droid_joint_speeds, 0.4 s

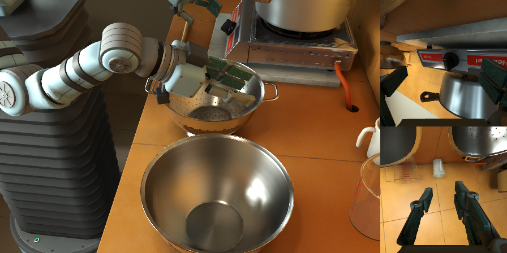R joints 41 29 84 48 -66 -9, 631 -318 221, 84 27 -47, -22 96 15, 40. L joints 10 29 91 78 -48 -47, 523 235 81, 74 -57 -35, 58 81 -9, 120. Torso joints 428. Camera 604 -880 638, -9 73 -68, 99 12 0

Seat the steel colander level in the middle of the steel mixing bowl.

[0.19, -0.09, -0.14, 0.01, -0.48, -0.39, 0.66, 0.00, 0.00, 0.00, 0.01, 0.00, 0.00, 0.00, 0.000]
